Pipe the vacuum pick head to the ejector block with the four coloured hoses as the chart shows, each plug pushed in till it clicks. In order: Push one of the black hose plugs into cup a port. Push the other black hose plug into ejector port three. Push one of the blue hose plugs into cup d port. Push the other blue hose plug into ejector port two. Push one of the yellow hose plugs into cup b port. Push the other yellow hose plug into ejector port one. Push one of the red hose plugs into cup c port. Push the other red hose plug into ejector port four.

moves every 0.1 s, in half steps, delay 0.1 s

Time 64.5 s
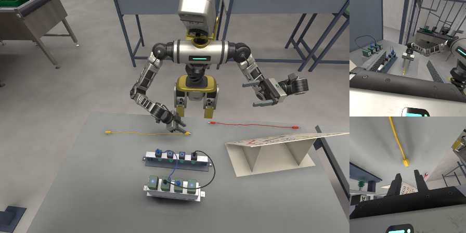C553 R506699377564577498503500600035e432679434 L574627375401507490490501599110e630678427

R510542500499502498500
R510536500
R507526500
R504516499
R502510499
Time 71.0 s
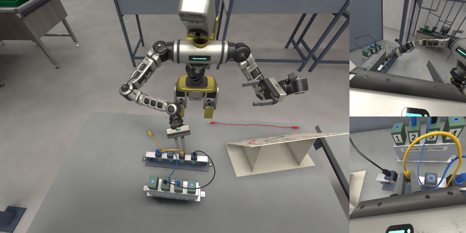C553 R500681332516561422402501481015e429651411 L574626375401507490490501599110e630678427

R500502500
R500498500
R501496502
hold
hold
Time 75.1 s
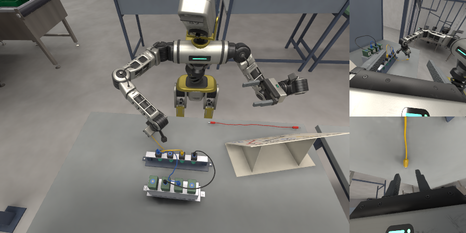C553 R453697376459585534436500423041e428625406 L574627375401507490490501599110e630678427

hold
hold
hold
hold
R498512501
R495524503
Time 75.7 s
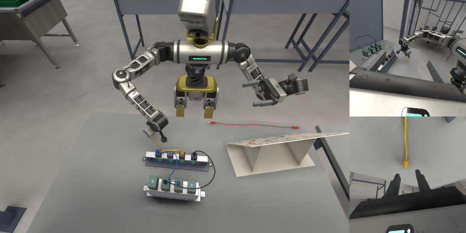C553 R453698376459585534436500423041e428626406 L574626375401507490490501599110e630678427

R492536506
R492540506
R495536506
R496526505
R497518502
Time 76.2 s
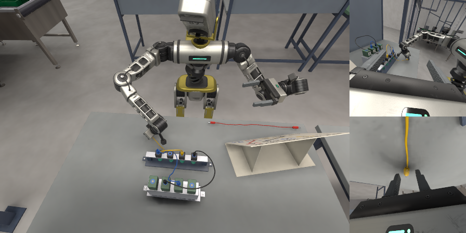C553 R451707378459585534436500423041e428630406 L574626375401507490490501599110e630678427

R497510500
R498504501
hold
hold
R500500500500500500460
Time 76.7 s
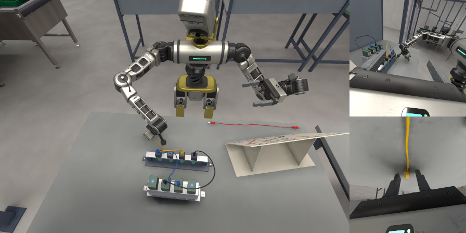C553 R451708378459585534436500423041e428631406 L574627375401507490490501599110e630678427

hold
hold
hold
hold
hold
R500486500
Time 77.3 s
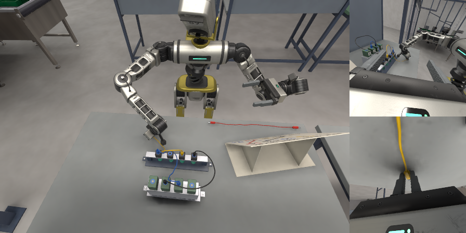C553 R451708378459585534436500423014e428631406 L574627375401507490490501599110e630678427

R500466497
R503440493497500500500
R506420491494500499500
R511400480492502499500
R517390469486502498500e506432501
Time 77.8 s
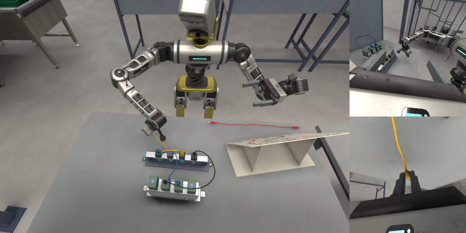C553 R452691376460586530436497423014e426622408 L574626375401507490490501599110e630678427

R526392453478502496500e513430498
R535398439472504495500e518442497
R543408426467506491500e521454495
R549418417460506489500
R556430409456506487500
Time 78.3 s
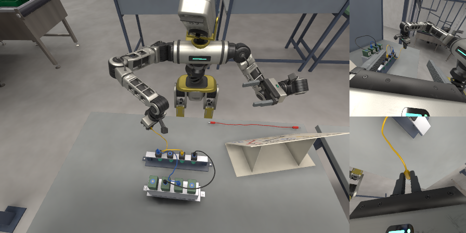C553 R462665359467594507432481429014e431607407 L574626375401507490490501599110e630678427

R561438406457506484500
R564444404456508482500
R566446402453508479500
R570450402452510477500
R573454402453510474500
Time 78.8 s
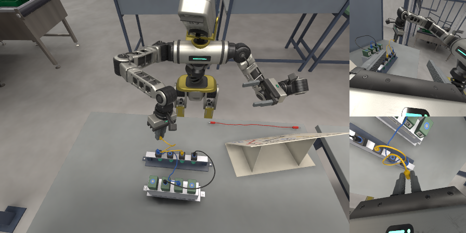C553 R479649333482594470422468446014e440603402 L574626375401507490490501599110e630678427

R573460402452510470500
R573462402451512466500
R573470405449512462500
R574480407450512460500
R567504411450512457500
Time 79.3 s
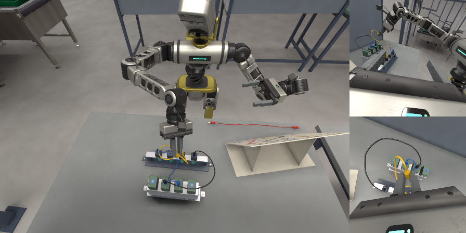C553 R499640307504574433408476469014e449607397 L574627375401507490490501599110e630678427

R559532420453512454500
R542562441464508462500
R528576463474504474500
R515574482485502486500e504548495
R507564493493502493500
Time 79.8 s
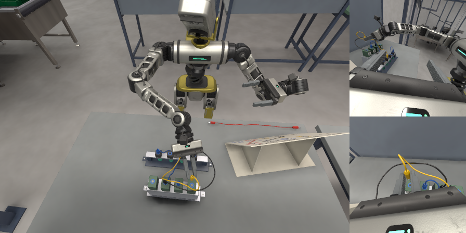C553 R509654294516549414402496479014e452622394 L574627375401507490490501599110e630678427

R500546497
R500534500
R500520500
R500512500
hold
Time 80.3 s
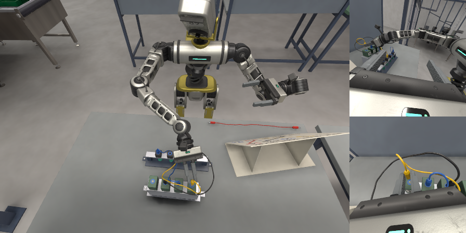C553 R510662293516548414402497480014e452627393 L574626375401507490490501599110e630678427

hold
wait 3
R500510500500500497500
R498520501
R498522501
R500516500
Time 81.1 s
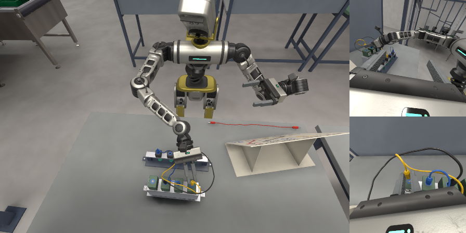C553 R509665293517548414402498480014e452629394 L574627375401507490490501599110e630678427

R500518500
R500522500
R500528500
R500536500
R500536500
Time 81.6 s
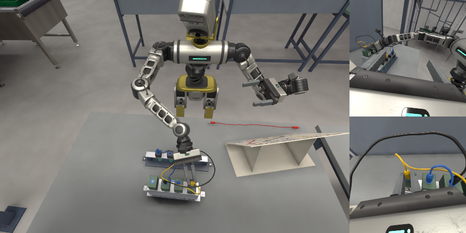C553 R510669293517546413402498480014e452632394 L574626375401507490490501599110e630678427

R500542500
R499542498
R499534498507500500500
hold
R500536500
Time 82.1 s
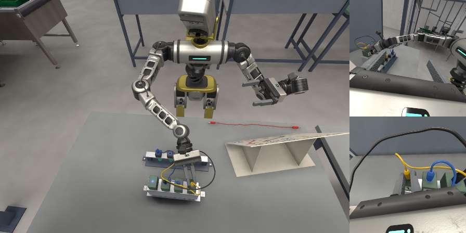C553 R510670293517545412402498480014e452634394 L574626376401507490490502599110e630678427

hold
hold
R500522500
R500510500
R500502500
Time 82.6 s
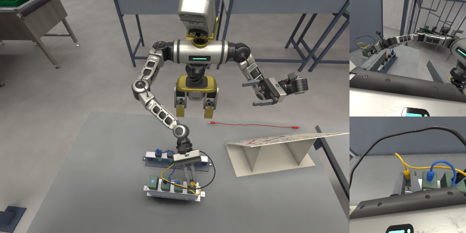C553 R510670293517545413402499480014e452633394 L574626375401507490490501599110e630678427

R500498500
R500496500
hold
hold
R498498501500500500520
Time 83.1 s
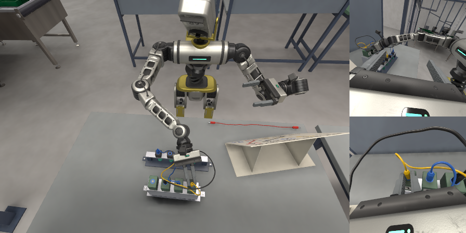C553 R510670293517548414402499480014e453632394 L574626375401507490490501599110e630678427

hold
R499496506
R498492514e488488504
R494476526e476478504
R492464537
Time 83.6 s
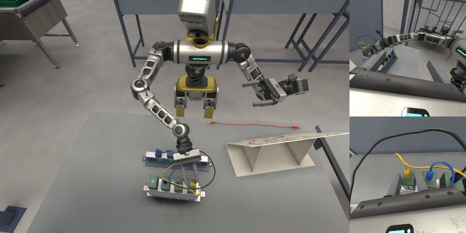C553 R509668295517548414402499480034e450629394 L574626375401507490490501599110e630678427

R491460546
R491454546
R494466536
R496478522
R500490510
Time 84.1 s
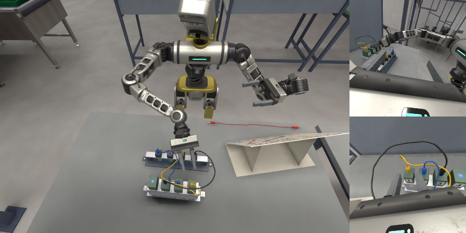C553 R507658306517548414402499480034e441625398 L574626375401507490490501599110e630678427

R500496503
hold
R500500500
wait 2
R496486505 L494490499510500498460
R492470510 L489482498524498496460
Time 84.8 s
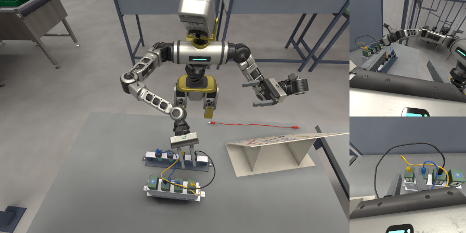C553 R507657307517548414402499480034e440624398 L574626375401507490490500599107e631677426

R487446519 L482486498543494492460
R480428531e472454520 L476496497561492489464
R469412543 L469506497577488485500
R461406556 L464516501589482484500
R454406567 L466526504593476483500
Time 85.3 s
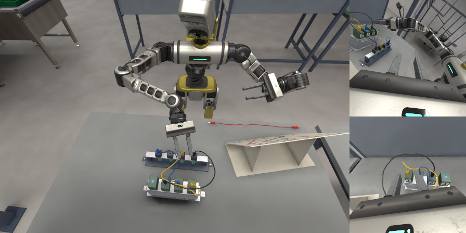C553 R501639315517548414402499480034e431613405 L567625374403523490480451585034e642663425

R451412573 L470532509592474482500e532440500
R447420578 L472536512591470480500e525444497
R443426582 L474540516591466480500
R440434586 L476546522588462480500
R439442591 L480550524586458479500
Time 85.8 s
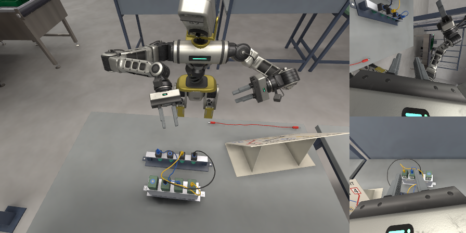C553 R487617335517548414402499480034e416605422 L559635377412546495453412513034e649649424

R436450594e449494587 L482554527584454478500
R434458595 L482560530582452477500
R440470586 L484568533578448475500
R450482574 L488574535573446476500
R462490554 L492584535567446477500
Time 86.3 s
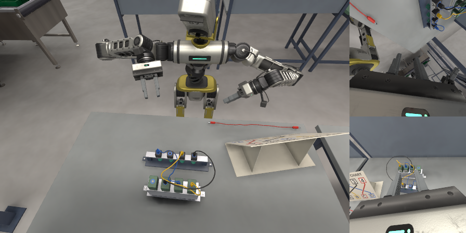C553 R471606360517548414402499480034e404608444 L554651385425566501451445433034e650644423

R475496534 L492596535563446478500
R488500518 L495606531552452480500
L495610528542460483500
R500500500 L498604521528470488500
L499594513519480492500
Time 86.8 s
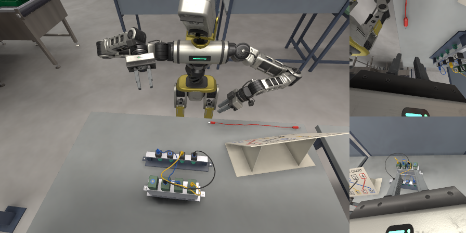C553 R466605366517548414402499480034e403610449 L552678394436577506482493402034e650648426

L500576507511490495500
L500560503505496497500
L501542502
L500528500500498500500
L500518500
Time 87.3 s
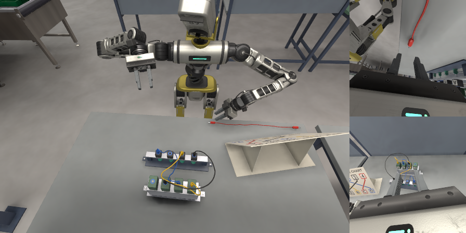C553 R466605366517548414402499480034e403610449 L552695395438579507489500401034e649653428

L500510500
hold
hold
hold
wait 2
L497512500
